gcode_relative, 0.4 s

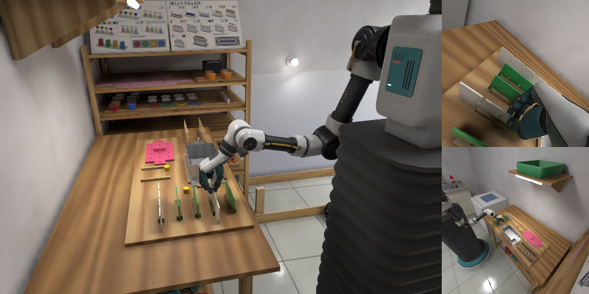R 483 -292 79, 0 0 -100, 100 -5 0, 1, tips 15 37 125, 24 53 126, 6 53 126, -10 40 67, -22 39 60. Base. Camera 674 605 630, -22 -89 -39, -97 25 -2

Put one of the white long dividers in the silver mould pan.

G91 G1 X0.2 Y0.2 Z7.1 A0.0 B0.0 C0.0 S0.0
M100 (thumb) 1.5 13.6 -5.6
M100 (index) -2.0 -6.2 -2.9
M100 (middle) -0.3 -6.5 -3.7
M100 (ring) 0.1 0.0 -2.2
M100 (little) 0.5 -0.1 -1.6
